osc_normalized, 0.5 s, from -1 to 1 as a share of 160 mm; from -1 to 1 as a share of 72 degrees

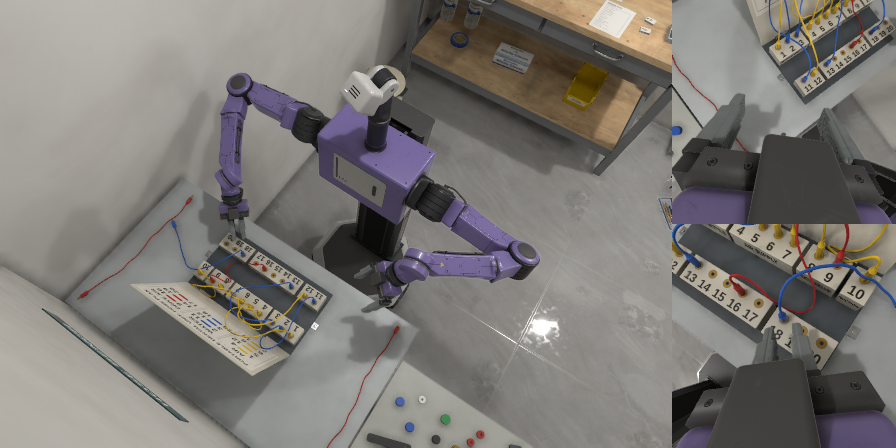R 455 -265 962, 48 46 -75, 70 -71 1, 21. L 418 223 1128, 47 -43 -77, -68 -73 -1, 94. Base. Camera 829 406 2477, -36 -25 -90, -59 81 1

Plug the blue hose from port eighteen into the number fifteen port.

[0.242, -0.629, 0.085, -0.413, 0.268, 0.017, -0.16, 0.000, 0.000, 0.000, 0.000, 0.000, 0.000, -1.00, 0.000, 0.000, 0.000]
